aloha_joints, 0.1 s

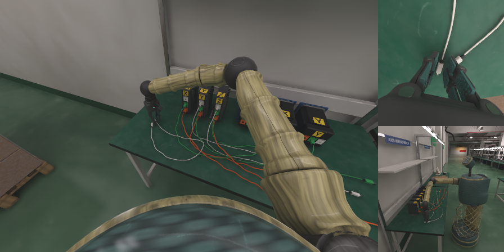R joints 99 8 63 77 -76 -67 36, 824 121 38, 2 1 -100, -46 89 0, 23. Torso joints 631. Base. Head -8 47. Camera 129 -11 679, 68 -9 -73, -14 -99 0
[1.722, 0.147, 1.108, 1.338, -1.323, -1.169, 0.628, 0.20, 0.631, 0.000, 0.000, 0.000, -0.138, 0.818]

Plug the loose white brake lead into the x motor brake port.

[1.702, 0.150, 1.104, 1.344, -1.342, -1.155, 0.638, 0.20, 0.632, 0.000, 0.000, 0.000, -0.138, 0.818]
